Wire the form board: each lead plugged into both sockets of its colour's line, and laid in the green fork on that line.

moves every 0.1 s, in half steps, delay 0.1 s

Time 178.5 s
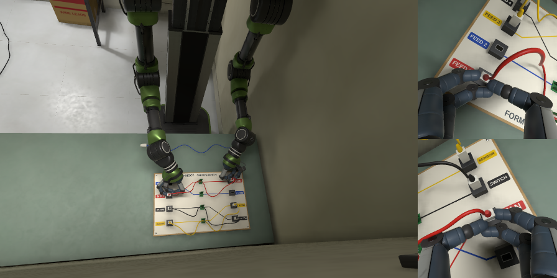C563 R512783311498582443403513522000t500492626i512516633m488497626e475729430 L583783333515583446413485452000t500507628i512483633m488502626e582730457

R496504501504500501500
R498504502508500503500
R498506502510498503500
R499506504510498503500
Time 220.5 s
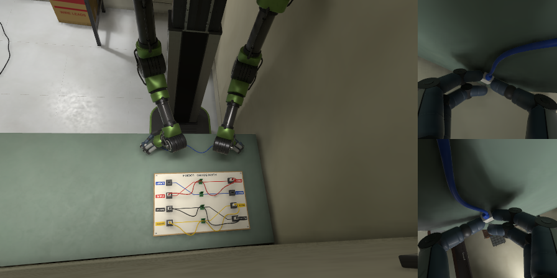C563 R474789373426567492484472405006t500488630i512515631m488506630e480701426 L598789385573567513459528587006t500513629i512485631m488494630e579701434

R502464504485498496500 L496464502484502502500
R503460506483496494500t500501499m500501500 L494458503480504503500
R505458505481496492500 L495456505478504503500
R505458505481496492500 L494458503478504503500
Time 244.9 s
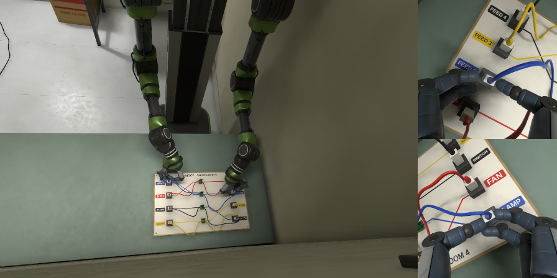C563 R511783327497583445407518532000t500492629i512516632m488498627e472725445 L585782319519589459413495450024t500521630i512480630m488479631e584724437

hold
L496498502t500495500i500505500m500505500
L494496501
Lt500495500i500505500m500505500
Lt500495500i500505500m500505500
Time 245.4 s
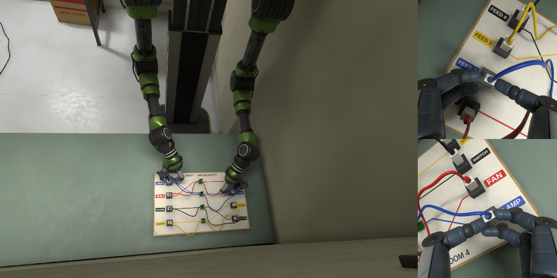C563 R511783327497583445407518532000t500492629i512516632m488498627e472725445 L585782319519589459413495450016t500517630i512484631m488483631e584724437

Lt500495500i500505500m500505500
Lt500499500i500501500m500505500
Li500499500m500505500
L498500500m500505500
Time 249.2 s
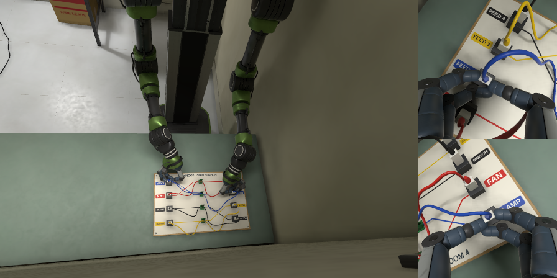C563 R511783327497583445407518532000t500492629i512516632m488498627e472725445 L584783318524588458414500449000t500508626i512484631m488502626e583724436

L501500504481500496500
L501502504480500499500
L501502504482500498500
L500506502
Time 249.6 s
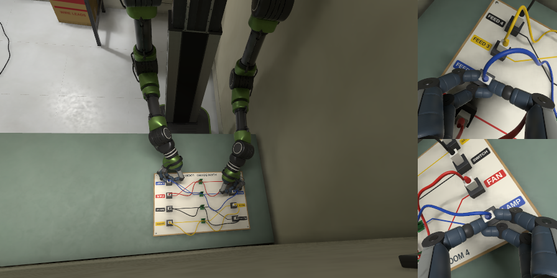C563 R511783327497583445407518532000t500492629i512516632m488498627e472725445 L584783318526582449414496450000t500508626i512484631m488502626e583725441

L502508502492500499500
L502510500494500499500
L502512500
L502512500498500502500
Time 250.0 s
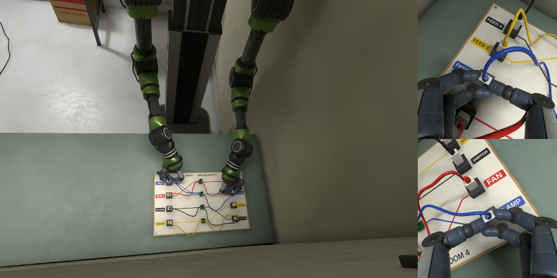C563 R511783327497583445407518532000t500492629i512516632m488498627e472725445 L584783318526580446414494450000t500508626i512483631m488501626e583725442

L502512500501500504500
L502514500502500500500
L500514502501500494500
L500514502501500496500
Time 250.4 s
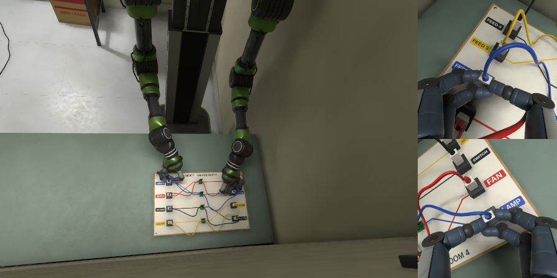C563 R511783327497583445407518532000t500492629i512516632m488498627e472725445 L584783318526580445414494450000t500508626i512483631m488502626e583725442

L500512502502500500500
L502512502502500504500
Rt500511495i500476481
hold
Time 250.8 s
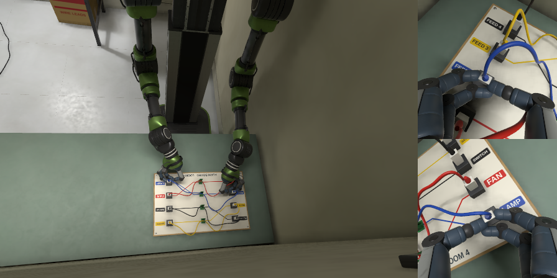C563 R511783327497583445407518532000t500492629i512516632m488498627e472725445 L584783317526580446414494450000t500508626i512483631m488502626e583725441

hold
L501508504506500501500
L501504504510500501500
L501502506518500502500
L501500506523498503500
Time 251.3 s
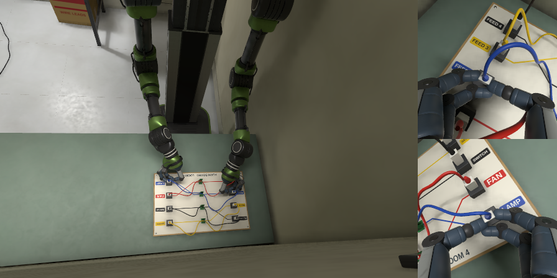C563 R511783327497583445407518532000t500492629i512516632m488498627e472725445 L584783318526581447414495450000t500508626i512483631m488502626e583725441

L501502506521498503500
L501504506
L501508508
L501512508
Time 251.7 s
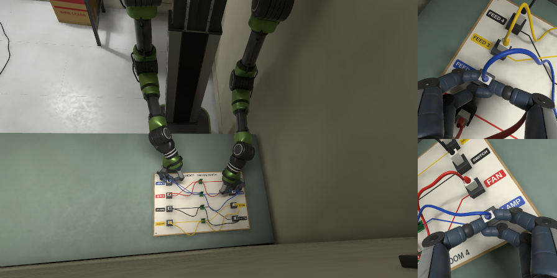C563 R511783327497583445407518532000t500492629i512516632m488498627e472725445 L584783318525586456414499449000t500508626i512483631m488502626e583724437

L501514506
L499514506
hold
L501514506
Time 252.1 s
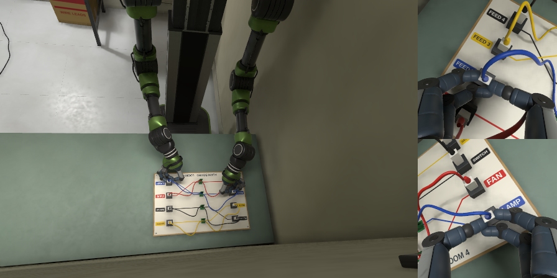C563 R511783327497583445407518532000t500492629i512516632m488498627e472725445 L584783318525586456414499449000t500508626i512483631m488502626e583724437

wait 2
L501510504
L501506504
L501500504
L502498504
L502494502
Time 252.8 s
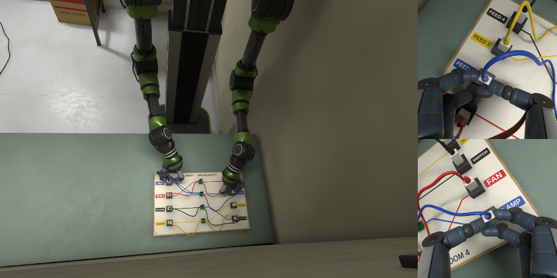C563 R511783327497583445407518532000t500492629i512516632m488498627e472725445 L584783318525587457414499449000t500508626i512483631m488502626e583724437

L500492502
L500492502
hold
hold
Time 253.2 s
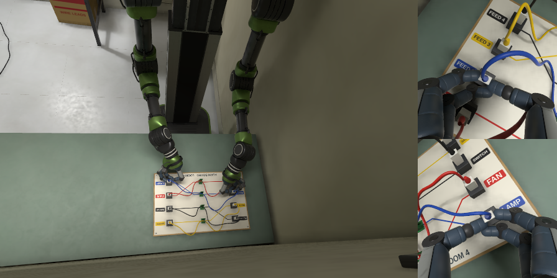C563 R511783327497583445407518532000t500492629i512516632m488498627e472725445 L584782318525587457414499449000t500508627i512483632m488501626e583724437

hold
L500494502
hold
L500494502
L501496504
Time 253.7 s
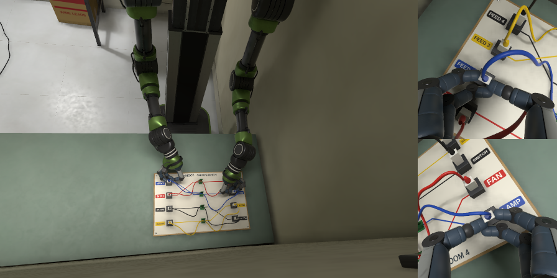C563 R511783327497583445407518532000t500492629i512516632m488498627e472725445 L584782318525587457414499449000t500508626i512483632m488501626e583724437

hold
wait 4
L500498500
hold
L500502500
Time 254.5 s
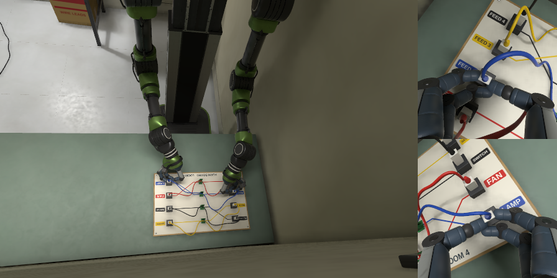C563 R511783327497583445407518532000t500492629i512516632m488498627e472725445 L585782318525587457414499449000t500508626i512483632m488501626e583724437

L498504502
L498508502
hold
L501510504
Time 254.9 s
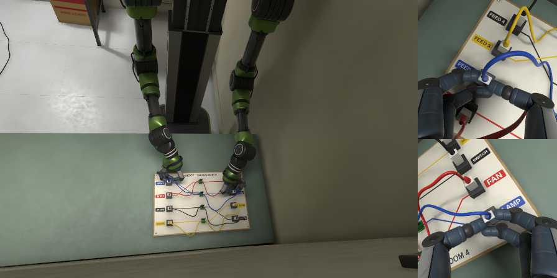C563 R511783327497583445407518532000t500492629i512516632m488498627e472725445 L585782318525587457414499449000t500508626i512483632m488501626e583724437

L501510504
hold
hold
hold
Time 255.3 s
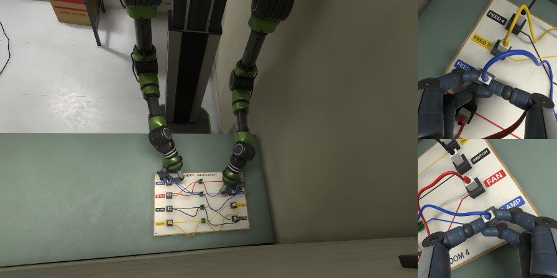C563 R511783327497583445407518532000t500492629i512516632m488498627e472725445 L584782318525586456414499449000t500508626i512483632m488501626e583724437

L503510506500504500500
L503514506500506500500
L503518506502500500500
L503520506502492500500
L501518508502498500500
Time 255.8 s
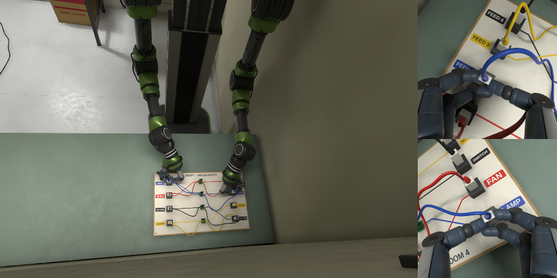C563 R511783327497583445407518532000t500492629i512516632m488498627e472725445 L584783318525586456414499450000t500508626i512483632m488501626e583724437

L501518510502508500500
L501520508502504500500
L502520504502492502500
L502520504502496502500
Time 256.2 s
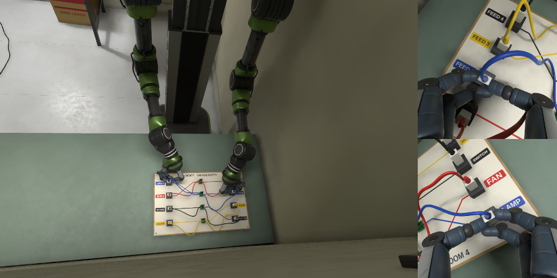C563 R511783327497583445407518532000t500492629i512516632m488498627e472725445 L584784318525586456413500450000t500508626i512483631m488502626e583724437

L505514505502508500500
L503512508500506500500
L501512508500494500500
L501512506500492500500
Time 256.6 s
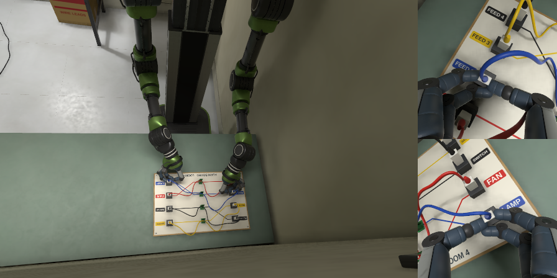C563 R511783327497583445407518532000t500492629i512516632m488498627e472725445 L584784318524586456413499451000t500508626i512483631m488502625e583724437

L501512504502500500500
L501510504
L502506504
hold
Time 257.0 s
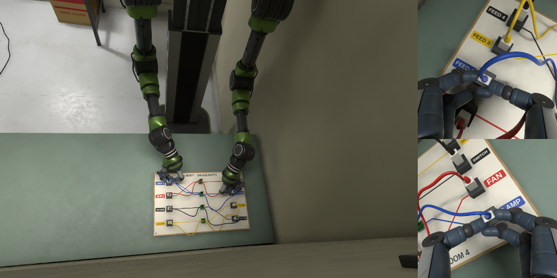C563 R511783327497583445407518532000t500492629i512516632m488498627e472725445 L584784318525586456413500450000t500508626i512483631m488501625e583724437

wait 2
L502502504
L502498502
L502494502
L500492502
hold
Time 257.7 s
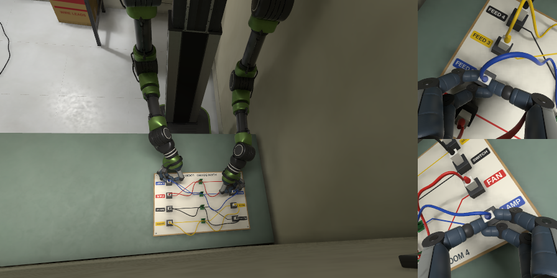C563 R511783327497583445407518532000t500492629i512516632m488498627e472725445 L584784318524587457413500451000t500508626i512483632m488502626e583724437

hold
hold
R496498502t500506498i500487492m500498498 L502494502t500489492i500517491m500502498
Rt500500499i500499500m500499500 L504494501t500498498i500509495m500493502
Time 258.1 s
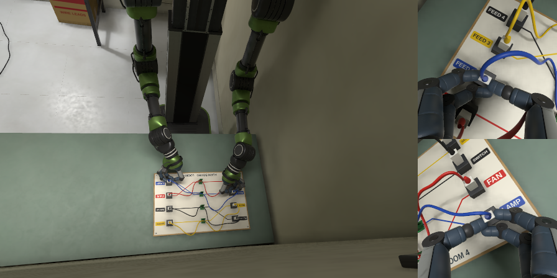C563 R511783327497583445407518532000t500492629i512516632m488498627e472725445 L584784318524587457413500451000t500508627i512483632m488502626e583724437

R494500503t500498500i500501500m500502500 Lt500509502i500500498m500484504
Rt500497500i500503500m500503500 L504494503t500513503i500497499m500480505
Rt500497500i500504499m500505500 Lt500513503i500495499m500484503
R496500502t500493500i500507499m500512501 Lt500508501
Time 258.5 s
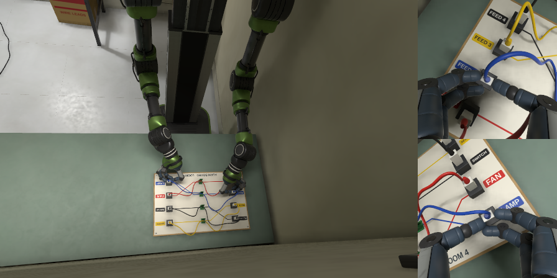C563 R510783327497583445407518532004t500488629i512519633m488500627e472725445 L585783318525587456413500450020t500520629i512481631m488484631e583724437

R495496509t500489500i500506499m500517502 L501494504t500502500i500498500
R490488517t500490500i500502499m500516503 L501484506m500499500
R477480527t500495500i500497499 L502464512
R460474531t500499500 L500446516t500499500
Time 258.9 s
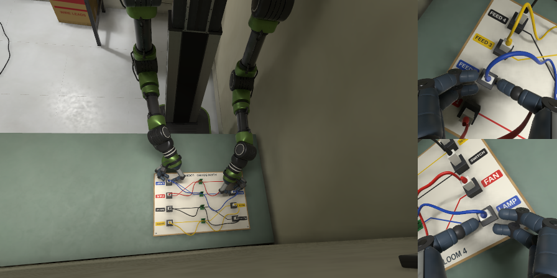C563 R509783328497583445407518532025t500478629i512524631m488516630e471725446 L585782319525587457413500451025t500522629i512479631m488480631e583724438

R435468528t500501500 L503428520
R419462526 L507416525
R424446534m500501500 L522412544
R442430548 L536414562
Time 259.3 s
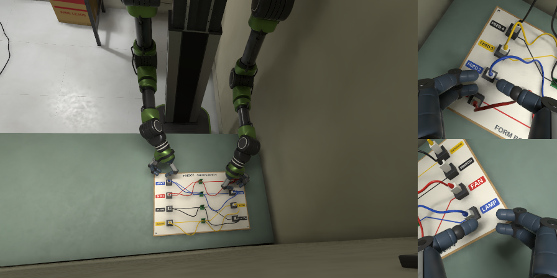C563 R498776333497583445407518532024t500478629i512521631m488519630e471724455 L586769323524587456413500451024t500521629i512479631m488480631e583725442

R465418559 L546424577
R484416563500500502500 L546436579
R493428555 L541452569
R499444542 L531466555
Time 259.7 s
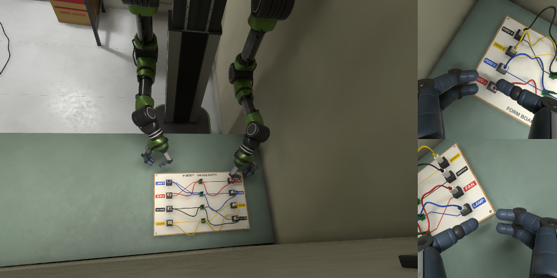C563 R493764342497583445407518531025t500479629i512521631m488520630e471723464 L593758334524586456413499451024t500521629i512479631m488480631e583725451

R499466526 L520480534
hold
hold
hold
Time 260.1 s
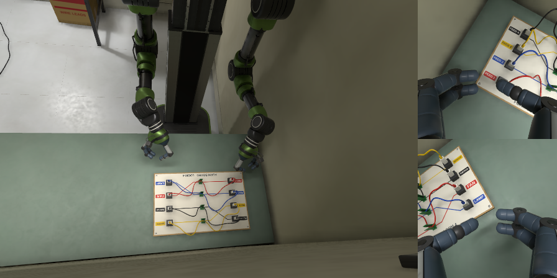C563 R493760345497583445407517532025t500479629i512521631m488520630e470722467 L596756338524587456413500451024t500521629i512479631m488480631e582725454

hold
hold
hold
hold
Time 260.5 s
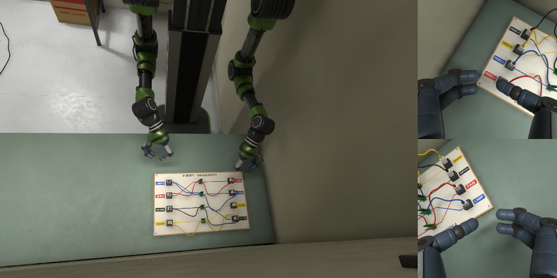C563 R493760345497583445407517532025t500479629i512521631m488520630e470722467 L596756338525587457413500451024t500521629i512479631m488480631e582725454

hold
hold
hold
hold
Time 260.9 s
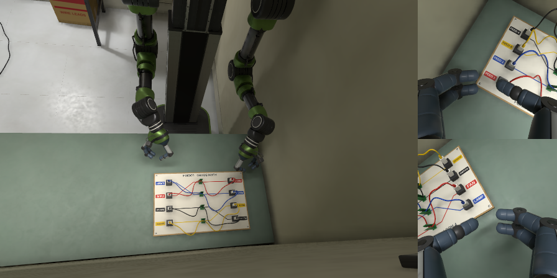C563 R493760345497583445407517532025t500479629i512521631m488520630e470722467 L596756338525587457413500451024t500521629i512479631m488480631e582725454

done
